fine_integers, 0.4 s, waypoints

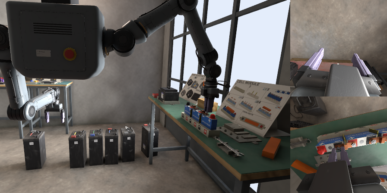R 121 -702 941, 0 0 -100, 99 13 0, 16. L 455 259 751, 0 0 -100, 0 -100 0, 94. Base. Camera -770 -295 1175, 98 -7 -19, -6 -100 3
12140,-70190,94074,-20769,-23563,-18,1597,45457,25867,75144,-31410,-3,-5,9400,0,0,0

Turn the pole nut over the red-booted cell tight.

12128,-70211,93671,-20728,-23624,-34,0,45407,25867,75115,-31416,-3,-2,9400,54,8,1
